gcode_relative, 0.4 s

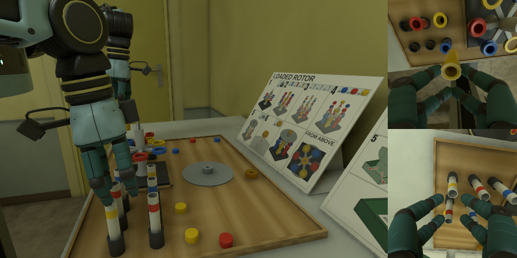R 393 -324 129, 14 2 -99, -13 99 0, 24, tips 19 -20 131, 19 20 131, -19 20 131, -19 -20 131. L 358 28 190, -13 3 -99, -15 -99 -1, 23, tips 19 18 131, 19 -22 131, -19 -6 128, -19 5 128. Base. Camera 449 -638 301, 19 94 -28, 98 -21 -3

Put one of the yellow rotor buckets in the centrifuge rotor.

T1 G91 G1 X0.0 Y0.0 Z0.0 A0.0 B0.0 C0.0 S24.0
T2 G91 G1 X-1.4 Y-80.5 Z5.5 A-0.1 B0.0 C20.9 S8.5
